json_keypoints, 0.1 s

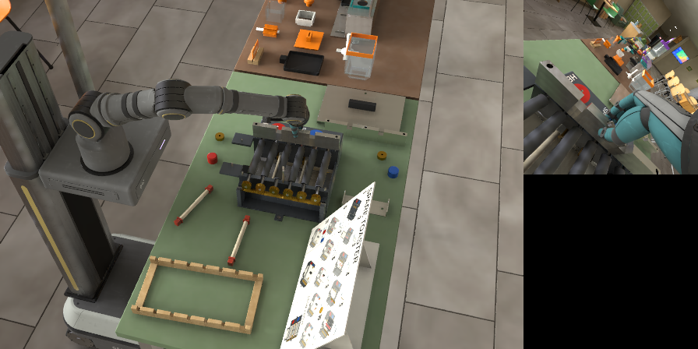R 553 236 151, -1 -2 -100, -1 100 -2, 9, tips 12 27 105, 17 49 105, 4 49 105. Base. Camera 823 -992 1458, -19 61 -77, 96 26 -3
{"arm": {"points": [553.7, 238.3, 271.3, 553.2, 221.0, 151.7, 553.0, 250.2, 151.0], "thumb": [11.9, 27.1, 104.7], "index": [17.5, 49.0, 105.1], "middle": [4.1, 48.8, 105.1]}, "base": [0.0, 0.0, 0.000]}

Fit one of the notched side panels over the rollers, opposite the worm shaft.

{"arm": {"points": [554.1, 238.1, 263.6, 553.6, 225.4, 143.9, 553.5, 245.4, 143.5], "thumb": [11.7, 41.4, 100.2], "index": [17.1, 41.9, 102.4], "middle": [4.2, 41.0, 101.3]}}
